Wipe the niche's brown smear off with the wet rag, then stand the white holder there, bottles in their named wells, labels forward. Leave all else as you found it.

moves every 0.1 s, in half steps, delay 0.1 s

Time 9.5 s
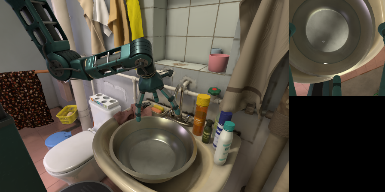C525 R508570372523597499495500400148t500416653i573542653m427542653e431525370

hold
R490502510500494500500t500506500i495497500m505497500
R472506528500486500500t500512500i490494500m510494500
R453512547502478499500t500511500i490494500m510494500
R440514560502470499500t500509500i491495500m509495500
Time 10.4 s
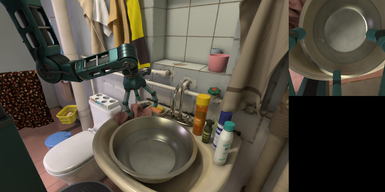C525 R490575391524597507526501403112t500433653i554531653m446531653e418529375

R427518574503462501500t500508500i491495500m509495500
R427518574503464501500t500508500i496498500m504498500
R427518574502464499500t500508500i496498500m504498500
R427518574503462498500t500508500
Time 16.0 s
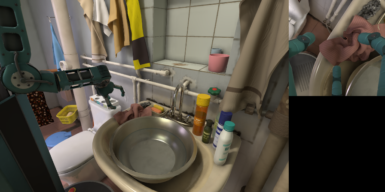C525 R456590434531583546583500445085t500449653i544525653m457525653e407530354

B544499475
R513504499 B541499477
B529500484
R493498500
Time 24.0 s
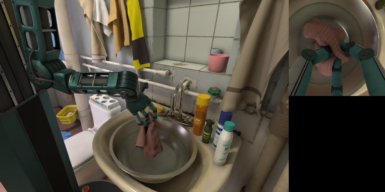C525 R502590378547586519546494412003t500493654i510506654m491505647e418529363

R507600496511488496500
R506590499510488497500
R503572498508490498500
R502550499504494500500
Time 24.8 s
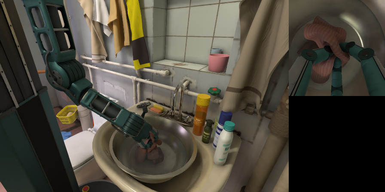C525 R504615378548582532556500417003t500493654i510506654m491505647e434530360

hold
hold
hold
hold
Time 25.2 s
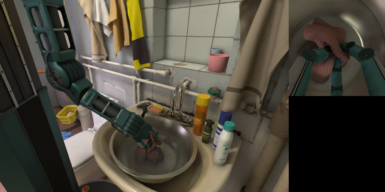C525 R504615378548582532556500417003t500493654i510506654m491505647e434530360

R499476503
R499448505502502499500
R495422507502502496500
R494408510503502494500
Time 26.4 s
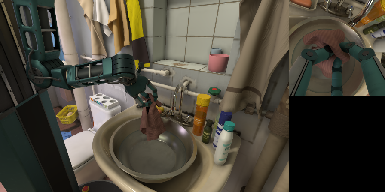C525 R503564387554576536554501416003t500493654i510506654m491505647e417529364

R518406552509498499500
R520410555510498501500
R521414557510496501500
R522412559508496502500
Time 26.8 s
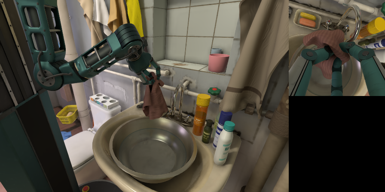C525 R507544398553574541555506417003t500493654i510506654m491505647e425530361

R522412559508498502500
R522412559510498501500
R522414559510496501500
R525416559508496502500
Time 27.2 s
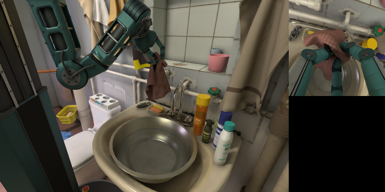C525 R512526411551573546557512419003t500493654i510506654m491505647e441530362

R530420564
R534426568504498500500
R543434575502496499500
R551446577
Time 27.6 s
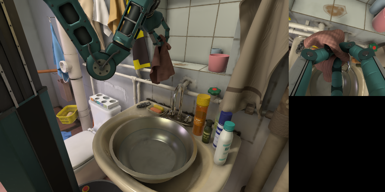C525 R518509425549571550558515420003t500493654i510506654m491505647e460525369

R559460579496496498500
R565472581492496498500
R567484581489496497500
R571494579489498497500
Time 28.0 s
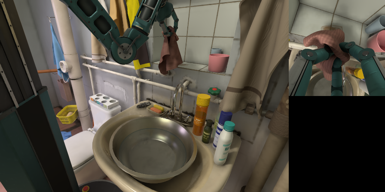C525 R531501442548573547561511421003t500493654i510506654m491505647e476515382

R570504573488498495500
R563508565488498495500
R550508552491498496500
R537506536494498497500
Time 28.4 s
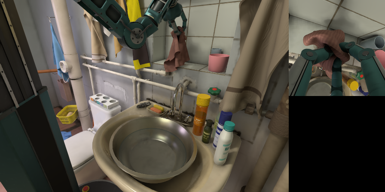C525 R546502458549577541562502422003t500493654i510506654m491505647e486502394

R521504516
R506502503
hold
hold
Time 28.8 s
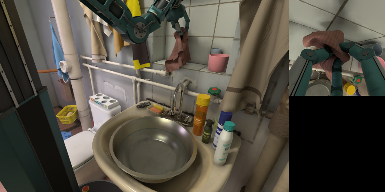C525 R549503461550577540563500422003t500493654i510506654m491505647e487499396

hold
hold
hold
hold
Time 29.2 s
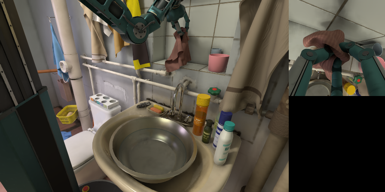C525 R549503461550577540563500422003t500493654i510506654m491505647e487500396

hold
hold
hold
hold
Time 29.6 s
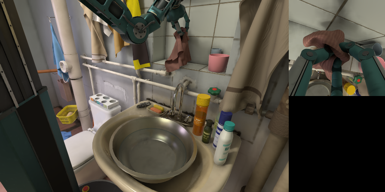C525 R549503460550577540563500422003t500493654i510506654m491505647e487500396

hold
hold
hold
R495524503
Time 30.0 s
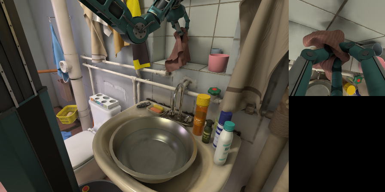C525 R549503460550577540563500422003t500493654i510506654m491505647e487500396

R490552506
R483580510
R480594514
R478604515499500498500
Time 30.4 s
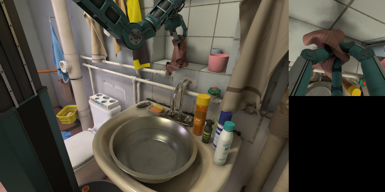C525 R546515462550577540563500422003t500493654i510506654m491505647e483504394

R477600513
R479588512
R481570511
R482554513
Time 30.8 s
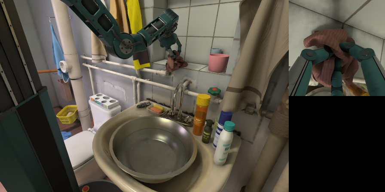C525 R541536465550577540563500422003t500493654i510506654m491505647e473513391

R484542512
R491524505
R504510495
R529506479
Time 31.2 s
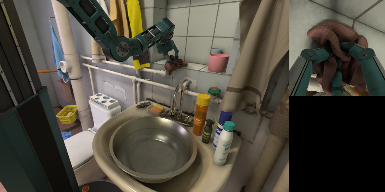C525 R539541467551576540563499422003t500493654i510506654m491505647e471514391

R553506463
R567506452
R571506450
R572506449
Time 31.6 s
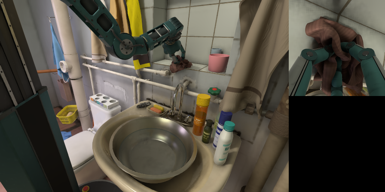C525 R549541460550576540563499422003t500493654i510506654m491505647e476512389

R564506454
R530506480
R494506510
R464506534
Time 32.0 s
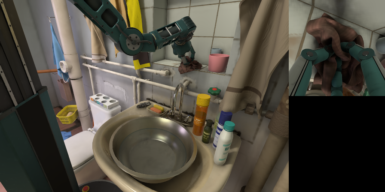C525 R558541453550576540563500422003t500493654i510506654m491505647e483508387

R445506548
R437506555
R435506556
R437506555
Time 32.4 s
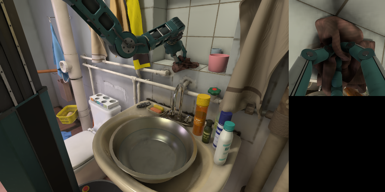C525 R548541463551576540563499422003t500493654i510506654m491505647e477511390

R446506547
R484506512
R525506472
R550506446
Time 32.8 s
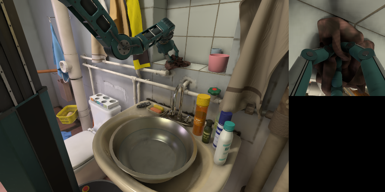C525 R541541469551576540563499422003t500493654i510506654m491505647e472513393

R559506438
R561506437
R559506438
R550506446
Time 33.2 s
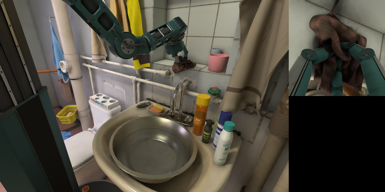C525 R553541455550576540563500422003t500493654i510506654m491505647e479511387

R534506462
R498506497
R464506530
R443506549
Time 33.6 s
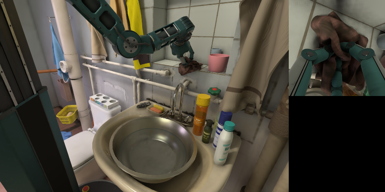C525 R556541452551576540563499422003t500493654i510506654m491505647e481510385

R435506556
R435506556
R437506555
R446506547
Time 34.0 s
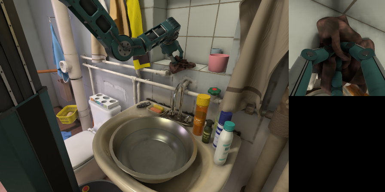C525 R543541463551576540563499422003t500493654i510506654m491505647e474514389

R458506536
R475506521
hold
hold
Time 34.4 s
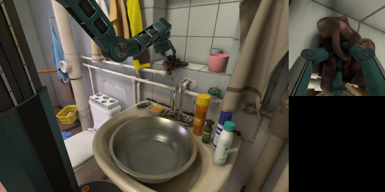C525 R536541469551576540563499422003t500493654i510506654m491505647e469515392

hold
R502484499
R503460498
R507432496m518489487
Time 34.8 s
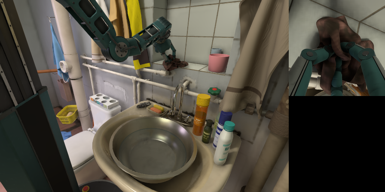C525 R536539469550577540563499422003t500493654i510506654m491505647e469515392

R508414493
R508402491
R506400487501502502500
R499402478504504502500
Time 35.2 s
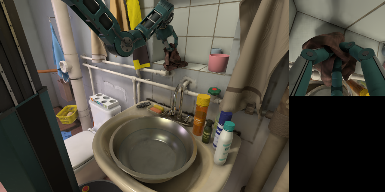C525 R537521468550577540563500422003t500493654i510506654m491505647e474511395

R488410468505506504500
R470426452507512505500
R455442438509516508500
R442464427512518509500
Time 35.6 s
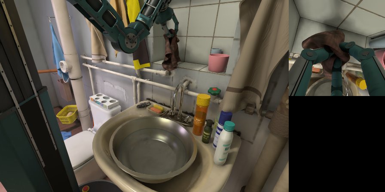C525 R532502458550576540556507417003t500493654i510506654m491505647e477509394

R437482423513520511500
R440494428511520512500
R447498436510518510500
R458500450509514508500
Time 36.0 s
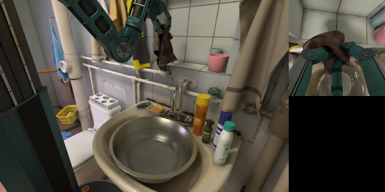C525 R521499444550576541545517412003t500493654i510506654m491505647e473515388

R470500464506510506500
R485500481502506503500
R494502494
hold
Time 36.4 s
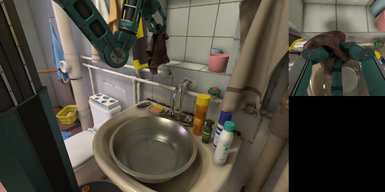C525 R515499437550576540539522410003t500493654i510506654m491505647e468519383

hold
hold
R500498500
hold
